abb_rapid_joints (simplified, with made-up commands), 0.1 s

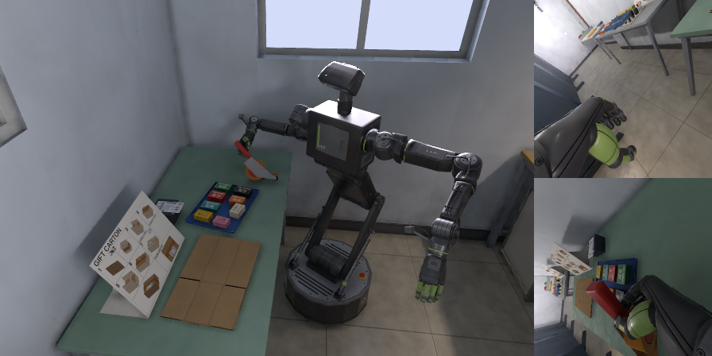R joints -45 20 75 98 112 -88 42, 154 -502 172, 57 82 -7, 60 -47 -65, 16, tips 14 31 124, 16 61 125, 4 62 125, -13 59 121, -28 60 109. L joints 57 98 -74 93 83 -36 16, 407 593 159, 1 1 -100, -97 -25 -1, 46, tips 15 -16 124, 21 -78 125, 4 -77 125, -13 -77 121, -27 -79 109. Torso joints 424. Base. Camera 1341 755 1177, -60 -56 -57, -67 74 -1
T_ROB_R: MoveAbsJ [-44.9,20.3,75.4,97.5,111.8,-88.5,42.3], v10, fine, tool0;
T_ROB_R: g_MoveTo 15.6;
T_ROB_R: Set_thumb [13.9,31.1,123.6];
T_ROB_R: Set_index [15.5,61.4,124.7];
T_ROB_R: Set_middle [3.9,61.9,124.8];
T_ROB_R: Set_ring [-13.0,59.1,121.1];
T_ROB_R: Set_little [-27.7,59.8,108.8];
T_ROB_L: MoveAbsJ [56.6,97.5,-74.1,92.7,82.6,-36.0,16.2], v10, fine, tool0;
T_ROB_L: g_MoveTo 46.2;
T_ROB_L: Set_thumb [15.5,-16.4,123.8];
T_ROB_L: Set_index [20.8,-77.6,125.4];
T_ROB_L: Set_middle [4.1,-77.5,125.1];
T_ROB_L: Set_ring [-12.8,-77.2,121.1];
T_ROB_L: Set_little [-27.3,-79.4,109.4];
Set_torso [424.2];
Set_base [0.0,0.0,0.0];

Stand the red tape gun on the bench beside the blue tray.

T_ROB_R: MoveAbsJ [-44.9,12.2,76.9,99.6,113.2,-86.1,43.9], v400, fine, tool0;
T_ROB_R: g_MoveTo 0.7;
T_ROB_R: Set_thumb [21.3,71.8,102.0];
T_ROB_R: Set_index [20.2,37.5,114.3];
T_ROB_R: Set_middle [4.2,48.7,118.6];
T_ROB_R: Set_ring [-11.7,53.9,120.0];
T_ROB_R: Set_little [-27.6,59.8,108.8];
T_ROB_L: MoveAbsJ [56.6,97.5,-74.1,92.7,82.7,-36.0,16.2], v10, fine, tool0;
T_ROB_L: g_MoveTo 46.0;
T_ROB_L: Set_thumb [15.4,-16.5,123.8];
T_ROB_L: Set_index [21.0,-77.8,124.9];
T_ROB_L: Set_middle [4.2,-77.6,125.1];
T_ROB_L: Set_ring [-12.8,-77.4,121.1];
T_ROB_L: Set_little [-27.1,-78.8,108.8];
Set_base [0.0,0.1,0.0];
